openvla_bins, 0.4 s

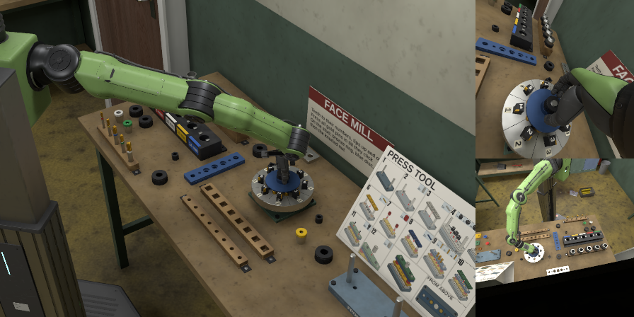R 134 42 1801, 2 77 64, -6 -64 77, 49, tips 15 15 124, 24 79 125, 7 79 125, -10 40 66. Base. Camera 2063, -1 -78 -62

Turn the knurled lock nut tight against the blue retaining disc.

129 129 127 139 94 42 130 128 128 128 128 128 128 128 128 128 128 128 128 128 128 128
